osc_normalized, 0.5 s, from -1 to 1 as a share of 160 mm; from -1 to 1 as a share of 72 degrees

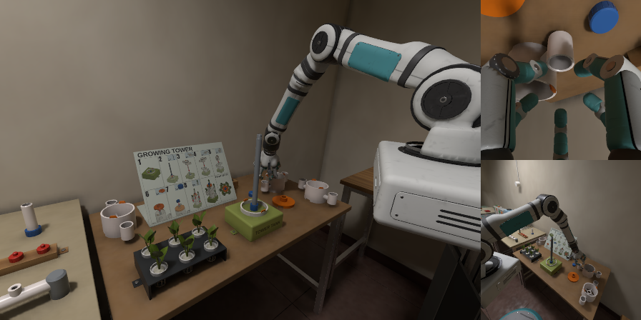R 607 -422 861, 23 -41 -88, 86 -35 39, 61, tips 0 -39 147, 37 -12 146, 23 31 147, -23 31 147, -37 -12 147. Base. Camera 199 564 1254, 47 -83 -30, -86 -51 5

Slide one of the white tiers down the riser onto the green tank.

[-0.002, 0.005, -0.305, 0.000, 0.000, 0.000, 0.36, 0.000, 0.048, 0.001, -0.037, 0.010, 0.000, -0.025, -0.035, 0.000, 0.026, -0.035, 0.000, 0.042, 0.013, 0.000, 0.000, 0.000, 0.000]
